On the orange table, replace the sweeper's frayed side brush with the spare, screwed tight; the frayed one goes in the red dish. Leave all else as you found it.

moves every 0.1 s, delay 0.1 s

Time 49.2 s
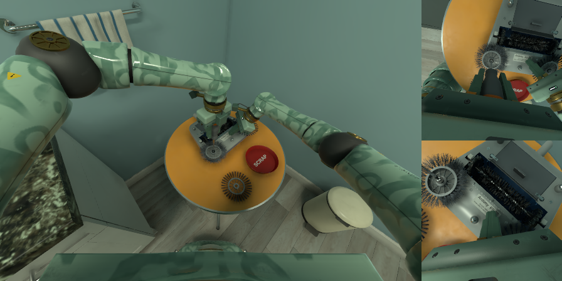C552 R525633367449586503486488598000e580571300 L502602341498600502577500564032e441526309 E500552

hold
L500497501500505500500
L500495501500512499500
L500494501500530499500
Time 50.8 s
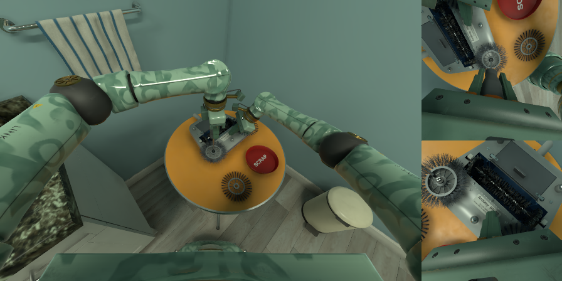C552 R525633367449586503486488598000e580571300 L504601340502600500513500401032e437544310 E500552

L500500498500558500500
L499500498500558500500
L498500499499557499500
L498501500499557500500
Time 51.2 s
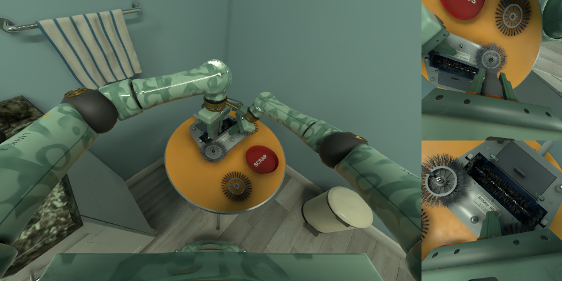C552 R525633367449586503486488598000e580571300 L504601339502600499436500423032e437549309 E500552

L498501500500557500500
L498500500500557500500
L498500500500557499500
L498500501500558499500
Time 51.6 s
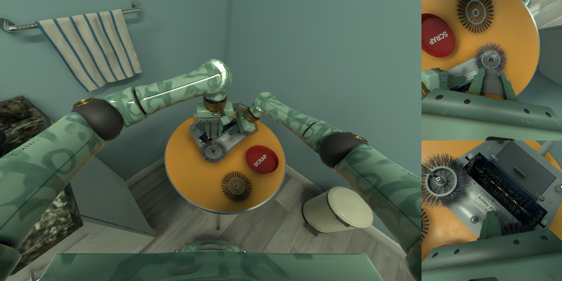C552 R525633367449586503486488598000e580571300 L503601339500600498400500504032e439554308 E500552

L498500502500558500500
L499500502500557500500
L499501502500555500500
L499500502500543500500
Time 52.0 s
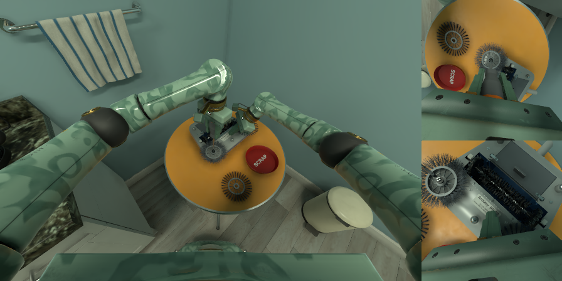C552 R525633367449586503486488598000e580571300 L502601339498600498435500576032e440559307 E500552

L499500501500529500500
L500500501500515500500
hold
hold
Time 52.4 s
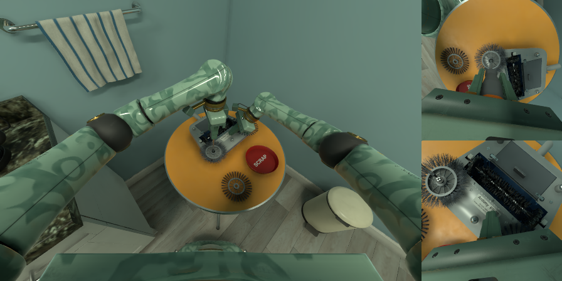C552 R525633367449586503486488598000e580571300 L502601339498600500476499597032e441562306 E500552

hold
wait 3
L501501500
L501503500
L501505500
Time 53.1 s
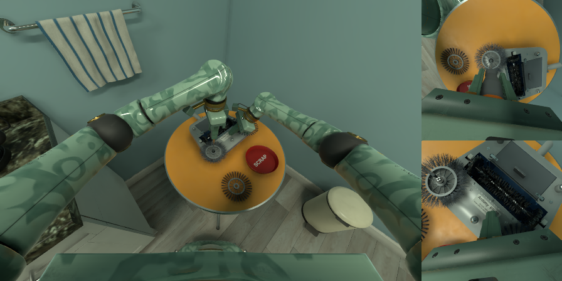C552 R525633367449586503486488598000e580571300 L502601339497600500476500597032e441562306 E500552

L500506500500498500500
L500504500500486500500
L500503500500474500500e499499500
L501503500499467500500
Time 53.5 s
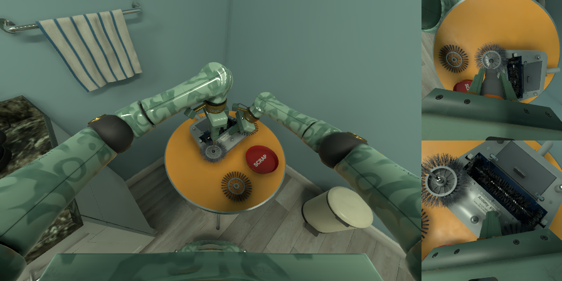C552 R525634367449586503486488598000e580571300 L502602339498600500464499593032e441563306 E500552

L501502499500466500500
L501501499500466500500
L501501500500468500500
L501501500499479500500
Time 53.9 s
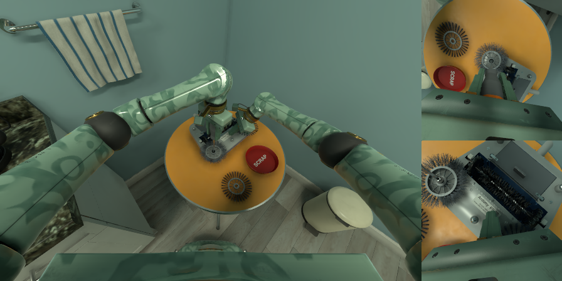C552 R525634367449586503486488598000e580571300 L503603339498600499425499567032e440561306 E500552

hold
hold
hold
L500501500500488500500
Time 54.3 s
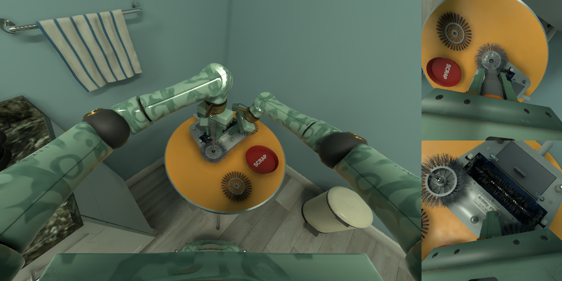C552 R525634367449586503486488598000e580571300 L503603339498600498418499557032e440560307 E500552

L501503500500468500500
L502503500500452500500
L502504501500447500500
L502504501500446500500
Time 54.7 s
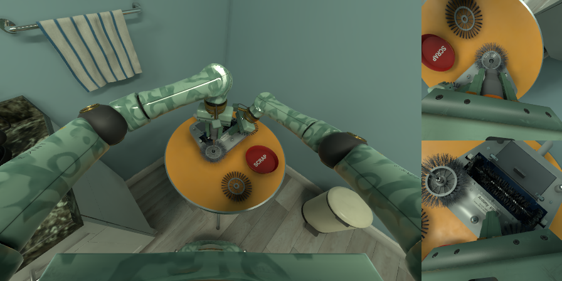C552 R525634367449586503486488598000e580571300 L503603339499600498401499512032e439557308 E500552

R500508499 L502504501500446500500
L502504502500445500500
L501505502500445500500
L501504503500446500500
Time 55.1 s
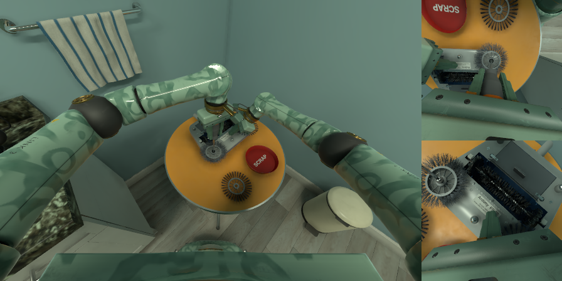C552 R525634367449586503486488598000e580571300 L504603339501600498415500448032e439552309 E500552

L501504503500446500500
L500504503500446500500
L500505503500445500500
L499504503500445500500
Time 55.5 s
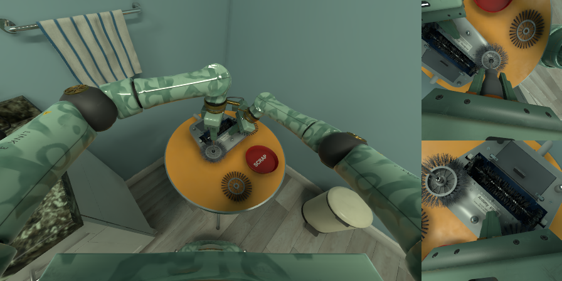C552 R525634367449586503486488598000e580571300 L504603340502600500484500401032e438547309 E500552

L499505503500446500500
L498504502500446500500
L498505502500446500500
L498505502500446500500
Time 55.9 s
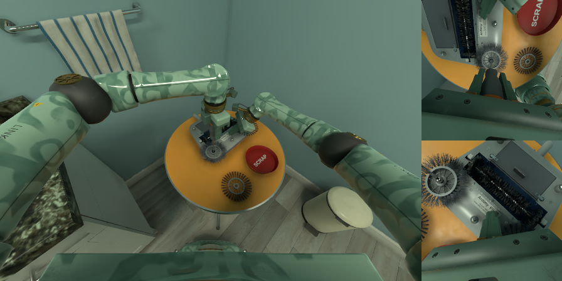C552 R525634367449586503486488598000e580571300 L504603341502600501557500418032e437542310 E500552

L498504502500446501500
L498505501500446501500
L498505501500445501500
L498505500500453500500
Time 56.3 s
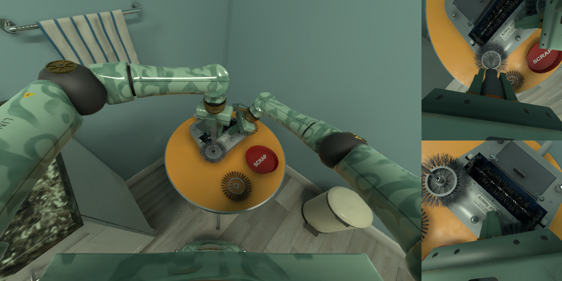C552 R525634367449586503486488598000e580571300 L503603341501600502596500471032e438537310 E500552

L498505500500466500500
L499505500500480500500
hold
hold
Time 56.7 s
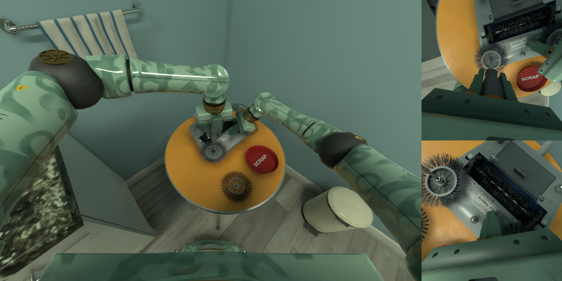C552 R525634367449586503486488598000e580571300 L503603341500600503598499522032e438533310 E500552

hold
L499505500500490500500
L499504500500472501500
L499504500499459501500
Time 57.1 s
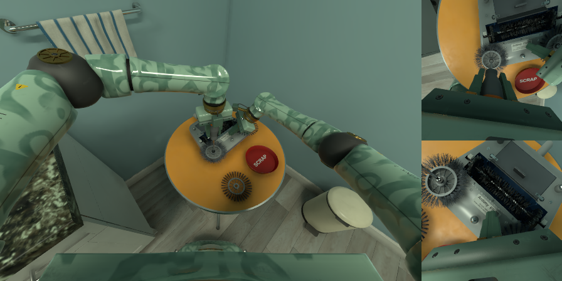C552 R525634367449586503486488598000e580571300 L503603341500600503594499533032e439532310 E500552

L499505499499454501500
L499505498500453500500
L499505498500453500500
L499504499500459500500
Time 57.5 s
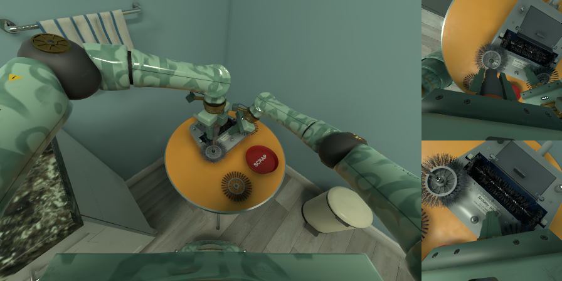C552 R525634367449586503486488598000e580571300 L502603340498600502555499584032e441527310 E500552

L500505499500470501500
L500505500500482501500
L500505500499492500500
hold
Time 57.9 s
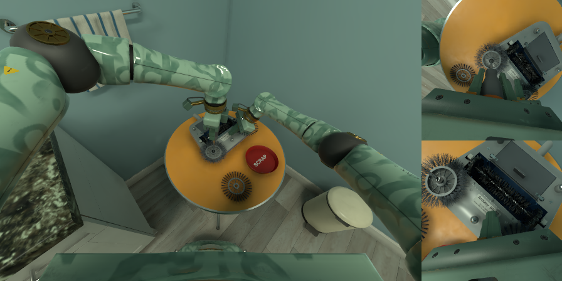C552 R525634367449586503486488598000e580571300 L502603340498600501520500598032e443524309 E500552

L499505500500500500500
hold
hold
R500499499 L500498500
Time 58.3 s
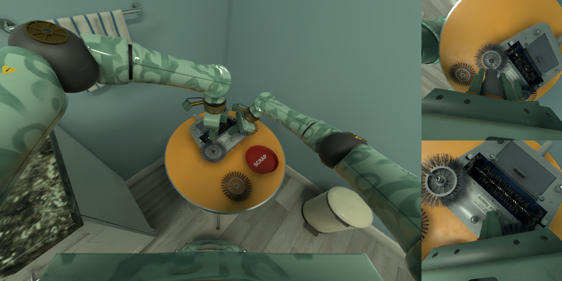C552 R525634367449586503486488598000e580571300 L502603340498600501519499598032e443523309 E500552

R500489499 L500490500
R500476500 L500479500
R501468497501500500500 L500472499500501500500
R502476487506501500500 L500478499500505500500
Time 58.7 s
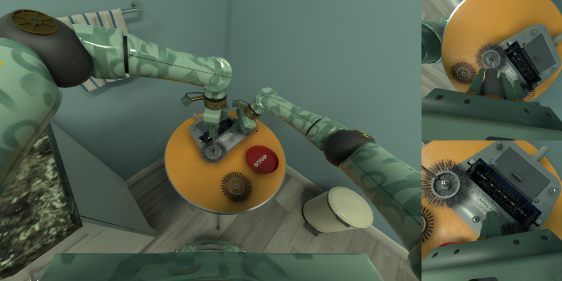C552 R525627366450586503486488598000e582569300 L502598339498600501519500598032e442521308 E500552

R504488476512501501510 L500489501500509500500
R505496464518502501507 L501495501500514500500
R504496457522503501509 L501494501500517500500
R500497454524503501500 L500493500500518500500
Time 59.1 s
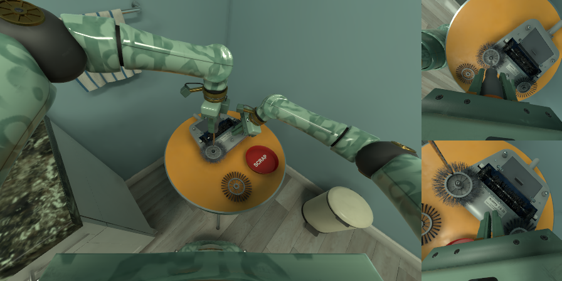C552 R526623356450584521489469594004e598570292 L502593340498600501534500594032e441518307 E500552

R496498457524503501500 L499493500499518500500
R494500461524504500500 L500493501499518500500
R492502465524504499505 L500493501500518500500
R490504468524505498500 L500494500500516500500
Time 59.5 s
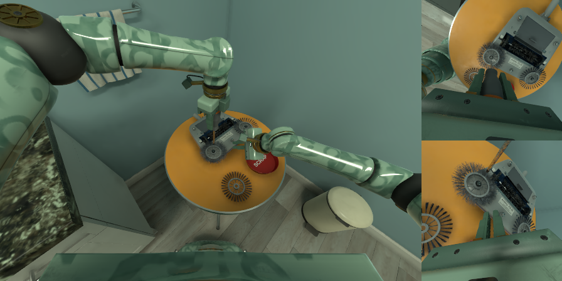C552 R525622339452571551493439579013e613576275 L502590340498600501557500582032e440519307 E500552

R488506471524506497503 L500496500500512500500
R486508475524507496500 L500497500500506500500
R483510478524507496503 L500499500
R481512481524508495500e469539464
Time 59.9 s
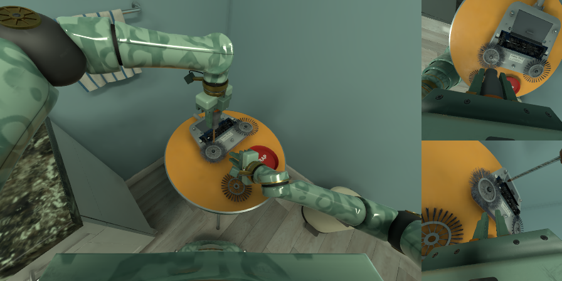C552 R520625327459552575495417555019e610591259 L502588340498600501568500573032e440520308 E500552

R480514483523509494500e464534468
R480513487520508495500
R483511490516506496500
R490506494
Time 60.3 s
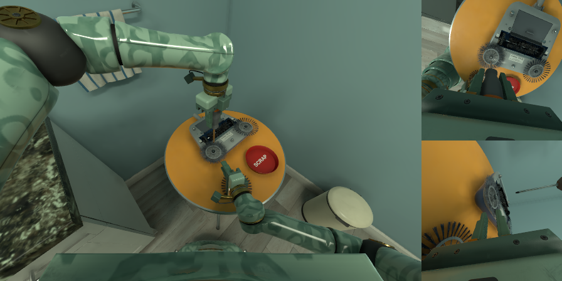C552 R512630321469531590494405531019e597605246 L502588341498600501568500573032e440520308 E500552

R496502498503501499503
R500499500
hold
hold
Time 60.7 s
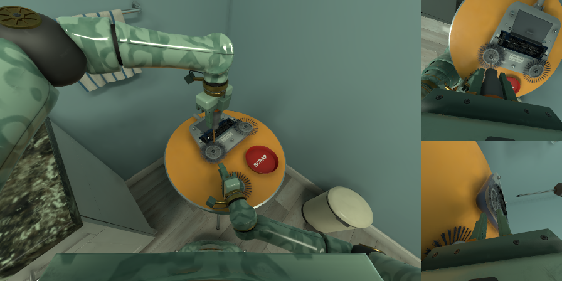C552 R510631319472525593493403524022e592608243 L502588341498600501568500573032e440520308 E500552

hold
hold
R500500500
R500500501 L500499499
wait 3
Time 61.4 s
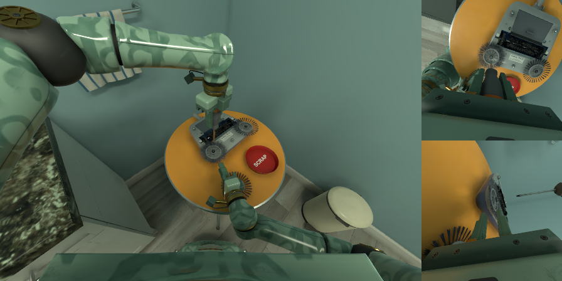C552 R510631320472525593493403524022e592608244 L502588340498600501568500573032e440520308 E500552

R499501505501500500500
R496503511
R495504516
R494505517 L499500499500501500500
R495504516
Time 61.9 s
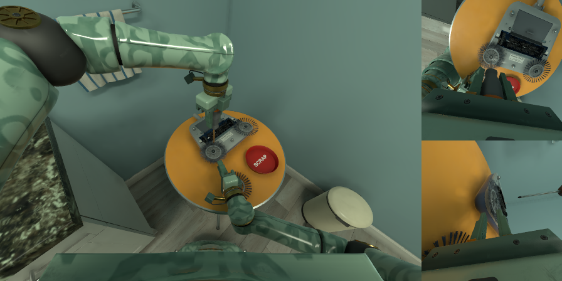C552 R508633324472524593493403523022e590608246 L502588340498600501568500573032e440520308 E500552

R496503512
R498501506500499500500
hold
hold
